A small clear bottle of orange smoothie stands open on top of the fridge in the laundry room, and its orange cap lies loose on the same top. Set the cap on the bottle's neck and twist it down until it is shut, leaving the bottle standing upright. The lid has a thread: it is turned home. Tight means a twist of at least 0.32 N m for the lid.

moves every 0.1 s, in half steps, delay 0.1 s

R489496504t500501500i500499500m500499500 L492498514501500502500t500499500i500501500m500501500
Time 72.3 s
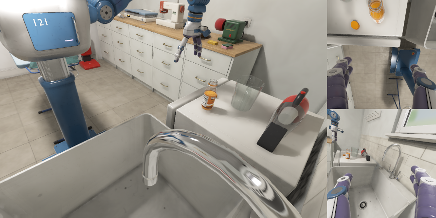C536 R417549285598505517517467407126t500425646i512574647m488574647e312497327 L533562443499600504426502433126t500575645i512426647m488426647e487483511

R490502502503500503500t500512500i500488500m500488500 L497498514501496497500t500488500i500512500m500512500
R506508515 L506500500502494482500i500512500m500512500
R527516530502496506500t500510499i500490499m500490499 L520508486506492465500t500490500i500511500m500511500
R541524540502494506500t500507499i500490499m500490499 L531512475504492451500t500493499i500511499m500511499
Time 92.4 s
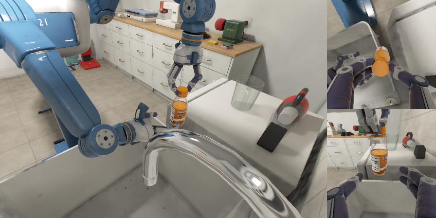C536 R506590359566529569573497431080t500451645i512548647m488548646e414517355 L523568379497600499594504533030t500523645i512478646m488475646e472468434

L566498581502492499500
L570500584502490499500
L567502583502490499500
L567504583502492499500
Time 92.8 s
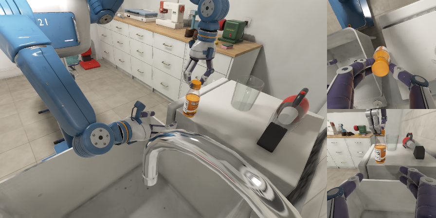C536 R505588358566529569573497432080t500451645i512548647m488548646e414515355 L538569394496600498592504538030t500523645i512478646m488475646e483471448

L568508585502492499500
L563510585502490499500
L559514578504488499500
L551518570504488499500
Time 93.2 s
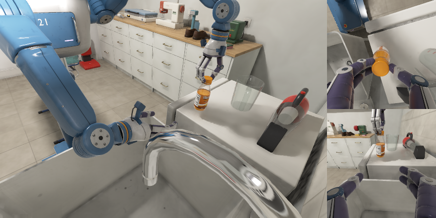C536 R505588358566529569573497432080t500451645i512548647m488548646e414515355 L552571410496600498590505544030t500523645i512478646m488475646e492477459

L539522556502490499500
L525524542501490497500
L513524527501490497500
L502518516502492499500
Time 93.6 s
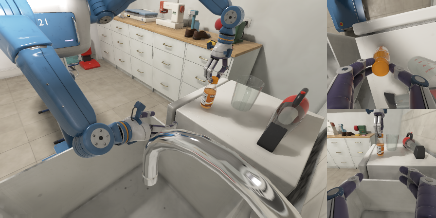C536 R505588358566529569573497432080t500451645i512548647m488548646e414515355 L562576421496600498586505550030t500523645i512478646m488475646e497483464

L495510510
L495502509
Li500522492
hold
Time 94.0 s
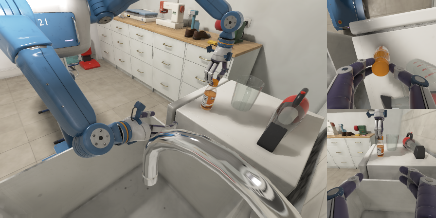C536 R505588358566529569573497432080t500451645i512548647m488548646e414515355 L563580422496600498585504553030t500523645i512478646m488475646e498485464

hold
hold
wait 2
R496496506
hold
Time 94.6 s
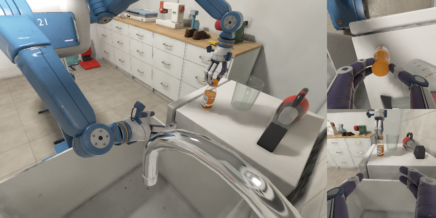C536 R505588358566529570573497432080t500451645i512548647m488548646e414516355 L563580422496600498585504553030t500523645i512478646m488475646e498485464

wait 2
L497500508t500484494i500513496m500514496
Lt500498500i500501500m500502500
Lt500502500i500498500m500498500
L495500509t500503500i500496500m500496500
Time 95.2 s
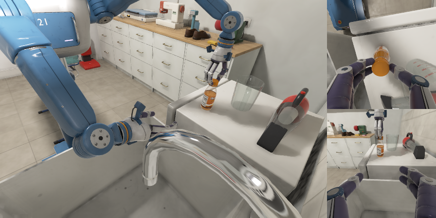C536 R505588358566529569573497432080t500451645i512548647m488548646e414516355 L563580422496600498585504553033t500525645i512477646m488474647e498486463

Lt500505500i500494500m500495500
Lt500506500i500493500m500495500
Lt500504500i500495500m500499500
Li500498500
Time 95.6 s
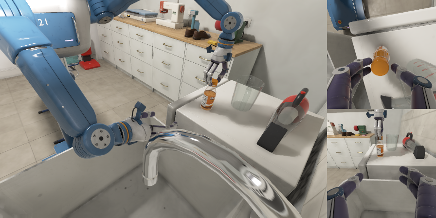C536 R505589358566529569573497432080t500451645i512548647m488548646e414516355 L563580422496600498585504553044t500530645i512470646m488469647e498486463

L493488509t500511501i500490501m500490500
L492472512501498497500t500513501i500488501m500488500
L490454513499498492500
L486438514495498483500
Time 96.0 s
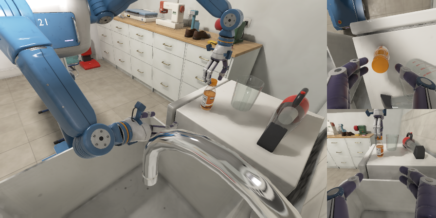C536 R505589358566529570573497432080t500451645i512548647m488548646e414516355 L562577422497600498585503553064t500541646i512461647m488460647e498484464

L479434519492498475500
L472440522491498471500
L468450523490498469500
L464454523490498469500
